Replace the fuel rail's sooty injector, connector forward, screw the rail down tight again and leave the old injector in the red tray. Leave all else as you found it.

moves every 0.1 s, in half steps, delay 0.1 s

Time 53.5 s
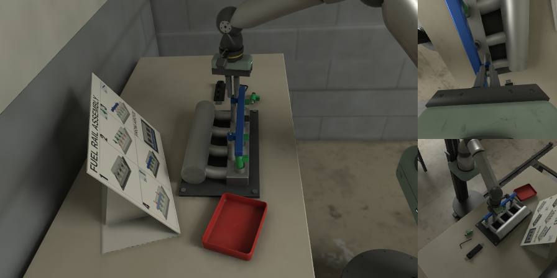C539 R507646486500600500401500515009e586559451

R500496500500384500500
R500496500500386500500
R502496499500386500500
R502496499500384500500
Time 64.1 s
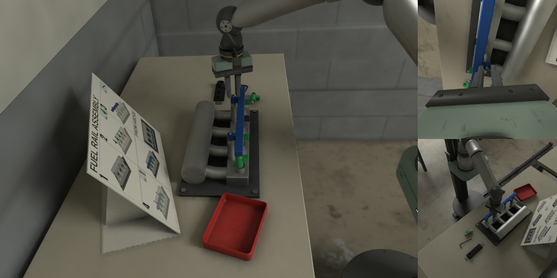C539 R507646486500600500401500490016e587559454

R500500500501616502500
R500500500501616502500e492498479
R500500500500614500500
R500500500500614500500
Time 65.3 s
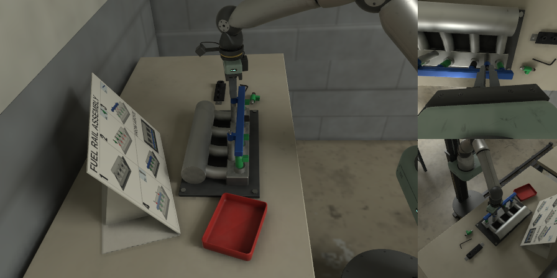C539 R507646486500600500496500600008e582559443

R500502500500386500500e515498530
R500502500500386500500
R500502500500384500500
R500502500499384498500
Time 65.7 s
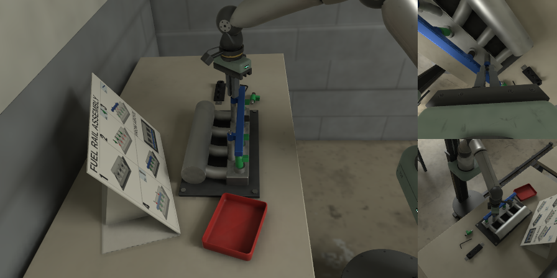C539 R507645486500600500424500565008e585559449

R500502500499384498500
R500502500500384500500
R500502500500386500500e513504529
R500502500499386498500
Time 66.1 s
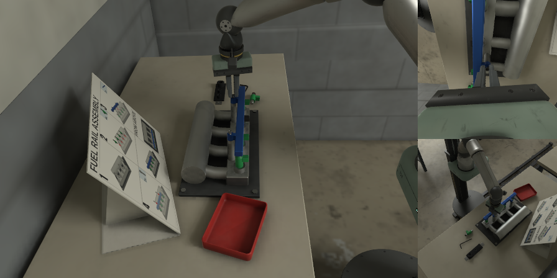C539 R507645486500600500402500482008e587559454

R500502500499384498500
R500502500500384500500
R500502500500384500500
R500502500500386500500e514512531
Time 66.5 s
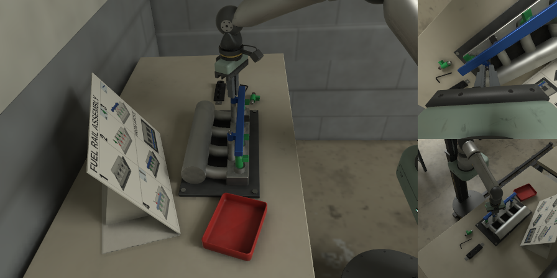C539 R507645486500600500453500412008e590560460

R500502500500386500500
R500502500499384498500
R500502500500384500500
R501502502500384500500
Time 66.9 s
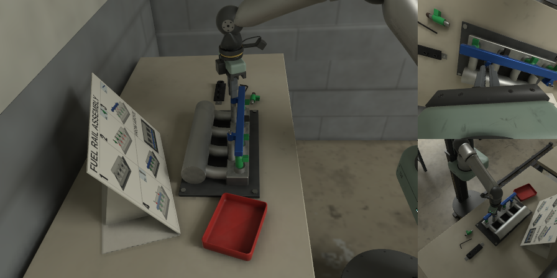C539 R507645486500600500538500408008e592563466

R501502502500384500500e509518531
R501502502500384500500
R500502500500386500500
R500502500500386500500
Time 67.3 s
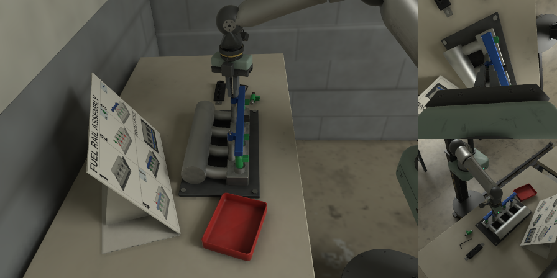C539 R507645486500600500596500472008e594566472

R500502500500384500500e509522531
R500502500500384500500
R500502500500386500500
R500502500500392500500
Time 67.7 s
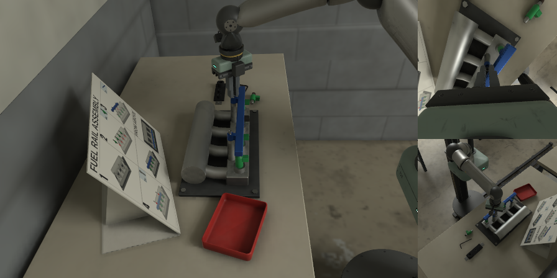C539 R507645486500600500582500557008e596571478

R501502502500434500500
R500502500500478500500
R500502500
hold
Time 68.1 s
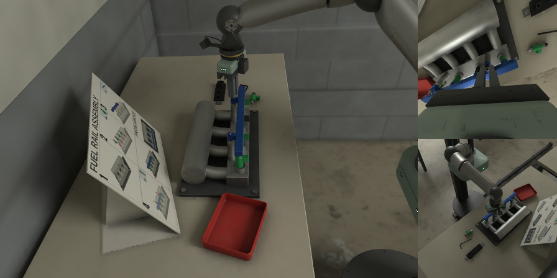C539 R507645486500600500543500590008e597573481

R500502500500500500510
hold
hold
hold
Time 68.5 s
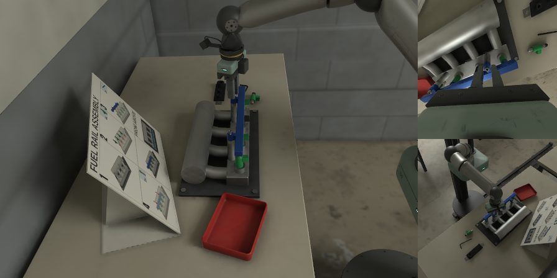C539 R507646486500600500543500590018e597573481

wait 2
R501488497500508500500
R503476492500520500500
R504468478500538500500e504480485
R506466463500558500500
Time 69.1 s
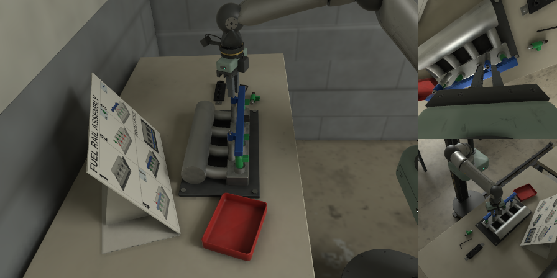C539 R507643485500600500549500587018e597572480

R509474446500576500500
R510488435500586500528
R510506435500590500500
R511522441499586498500
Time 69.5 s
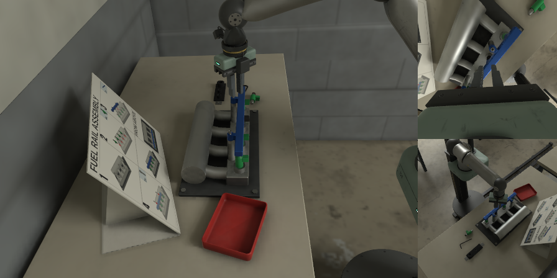C539 R509638474500600500587500549019e598563472

R509534455499570498500
R505544470500552500500
R503546483500530500500e491506500
R501542493500512500500
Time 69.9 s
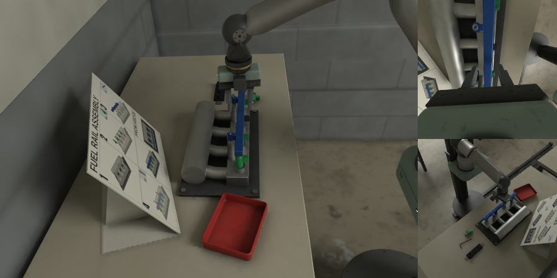C539 R511645464500600500600500496046e597559465

R500532500
R502520499500500500460
R500510500500500500460
R500502500500500500465
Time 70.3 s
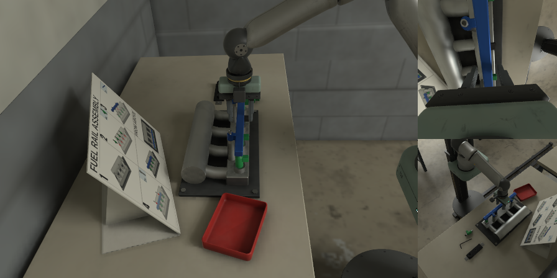C539 R511652463500600500600500491035e595561466

R500502500
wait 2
R500500500
R500494500
R500490500
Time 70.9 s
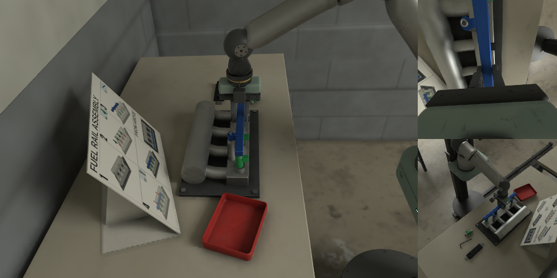C539 R511652463500600501600500491022e595561466

R500486500
R501486502
R500488500
hold
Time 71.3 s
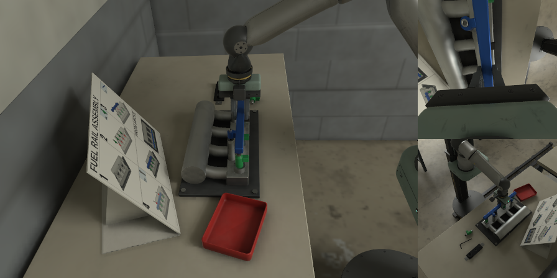C539 R511650463500600500600500490022e596560466

hold
hold
R504488500
R509480500
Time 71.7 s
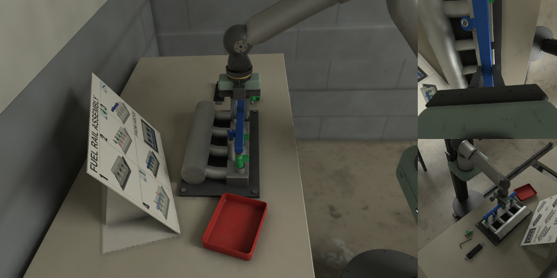C539 R511649463500600500600500491022e596560466

R526480498
R543488496
R562508493
R572532493
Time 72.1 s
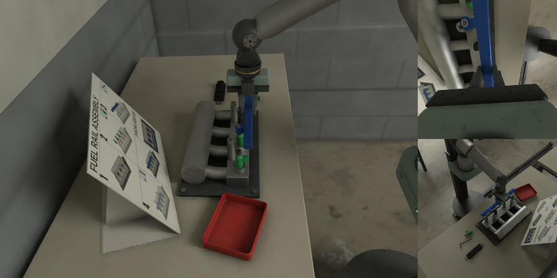C539 R518646462500600501600500491022e601556464

R571552493
R564566494e524494508
R554574495
R540576495
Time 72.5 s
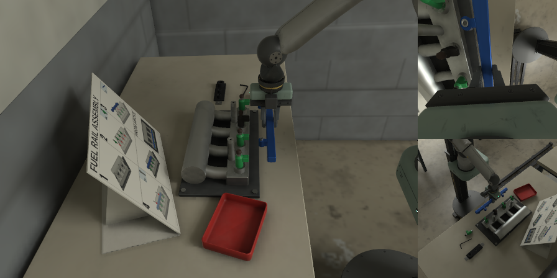C539 R533660461500600501600500491022e609552464

R525570496
R514560497
R506544499498500501500
R502528499
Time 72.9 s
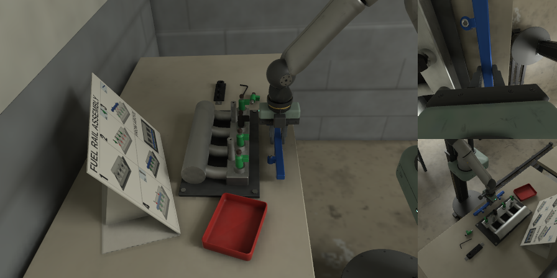C539 R539675460500600500600500490022e606555467

R501516502
R500508500
hold
hold
R500498500
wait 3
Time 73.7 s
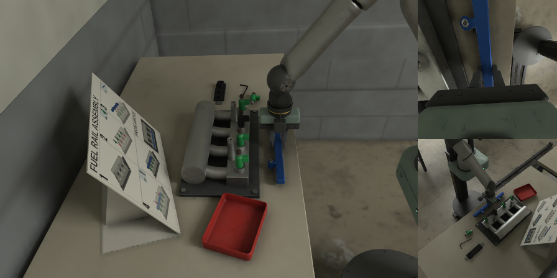C539 R539678460500600500600500491022e604557468

R500500500500500500524
hold
hold
hold
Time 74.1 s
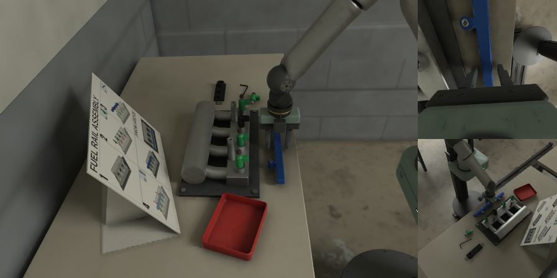C539 R539678460500600500600500491046e604557468

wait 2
R500488500
R500476500500504500500
R499464498498520505500
R497458499496538509500
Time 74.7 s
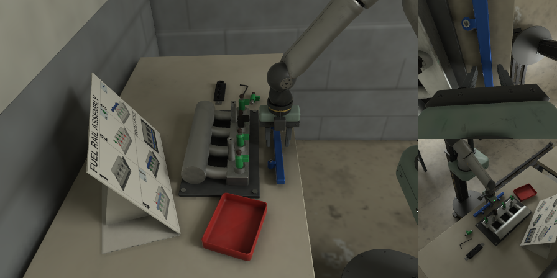C539 R538675460500600500599500489046e605556467

R496462500491560513500
R490472503488580517500
R489480505485590519500
R489482505480594519500
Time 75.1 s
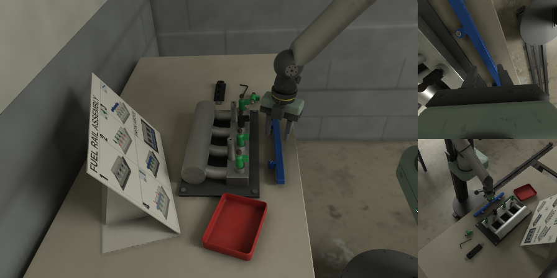C539 R537667460489599497584508447046e612549461

R487482509478596518500
R485484510475596517494
R485484510471594519500
R486486512469594518500
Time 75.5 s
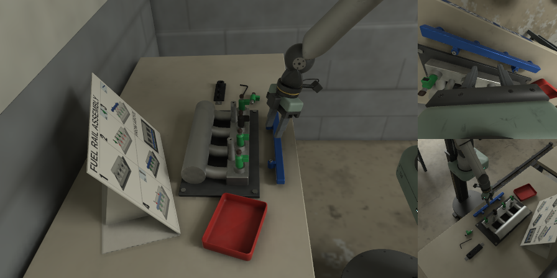C539 R534663462472596495525503403039e615545454

R487486513464594518500
R483486511463590519500
R484486513460590518500
R485490514456588520500
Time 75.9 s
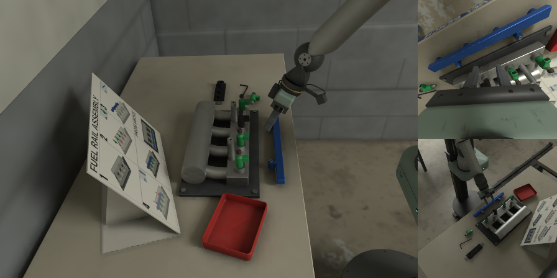C539 R531660465455589497457475413040e618542451

R483490515454586521500
R483490515452586520500
R481490512447584520500
R482490513446582521500
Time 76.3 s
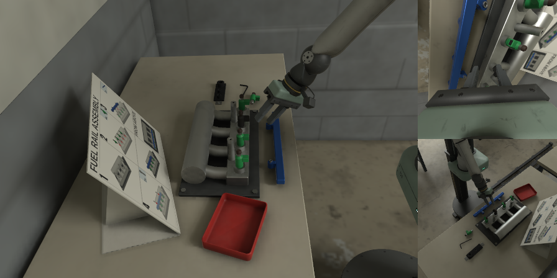C539 R527658468442581502421445472040e622543455

R483492515442578523500
R481494512438576524500e542556602
R480494514437574525500
R480496510432570525500
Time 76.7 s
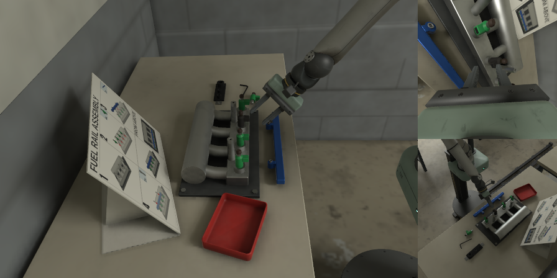C539 R523656471432573507438437547040e629551472

R480498510428566525500
R479502508428562525500
R476508505436554524500
R473512505446542521500
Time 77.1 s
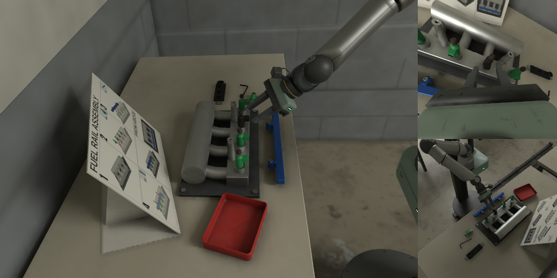C539 R519656473423563508485471594040e638575497

R468518503464526514500
R468520503483514506500
R476516501
R487510502498500501460
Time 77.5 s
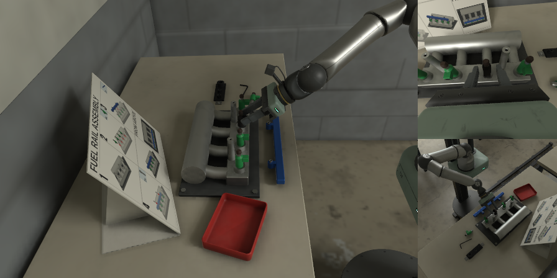C539 R512659474419557508509499600040e637596508

R494506501
hold
hold
hold
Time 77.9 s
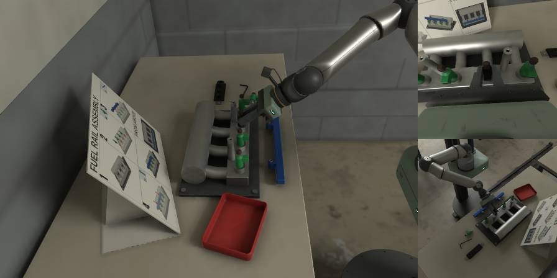C539 R511660474418557508509500600019e635598508

hold
R500492500
R499478498504496500500
R499460489519484497500e498436474
R497446477532470493500e492398453
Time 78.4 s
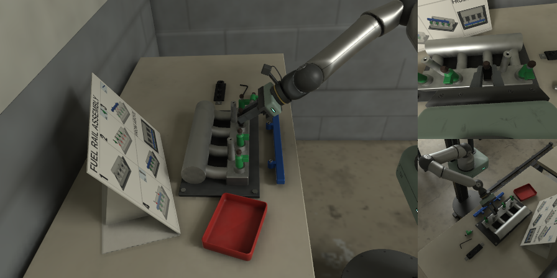C539 R511657474418557507507497600019e635595507

R494442458548454489500e482366424
R494446440562440489500e471352394
R493456423569432490500
R490470413570428492500
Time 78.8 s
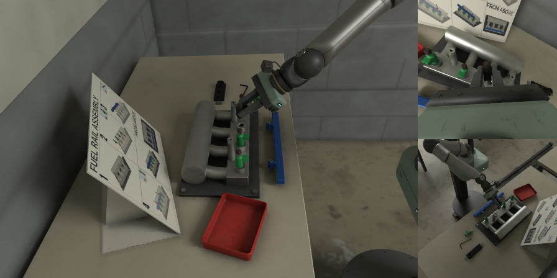C539 R509645463421562500468459585019e631568491

R490482409566428493500
R491490406565426496500
R490498404566424498500
R491504406564424499500
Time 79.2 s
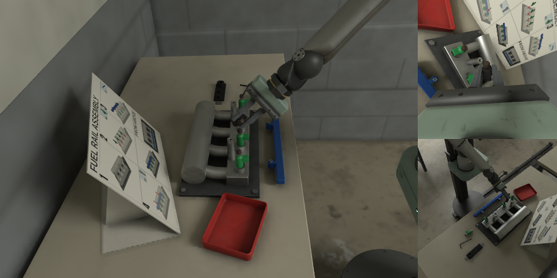C539 R507642442426567490433430525019e622548465

R492510405561422501500
R492514408560420503500
R490518409559420506500
R492522408555420508500
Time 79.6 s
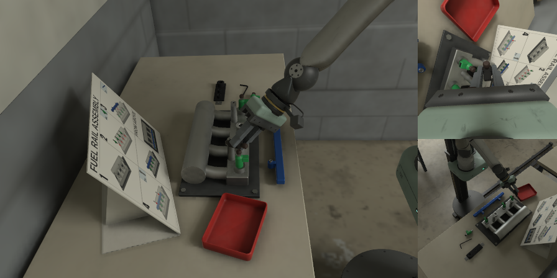C539 R505644422434572481443435450019e613543448

R493528411554418509500
R492534417550416511500
R493542420549414513500
R495548428546416515500
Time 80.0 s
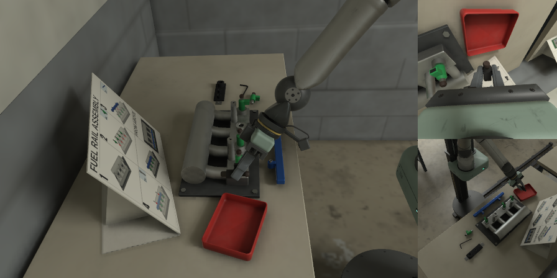C539 R503651402444577471496463407019e602545441

R497556437541418515500
R496558453537426515500
R498546470527444513500
R503532483515464508500
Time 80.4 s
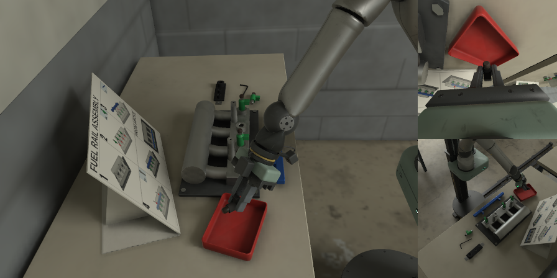C539 R503663390454581465554494416019e589552440

R502514495506482504500
R500504500
R500500500500500500500
hold
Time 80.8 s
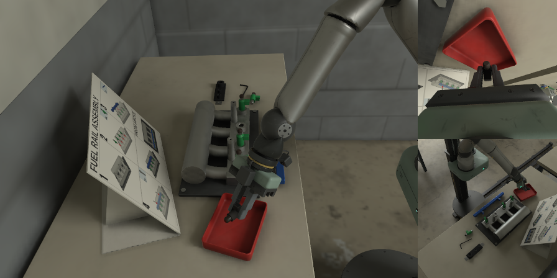C539 R503666388456582463564500423019e586556442

R500502500
R500514500
R500528500
R500540500
R500546500
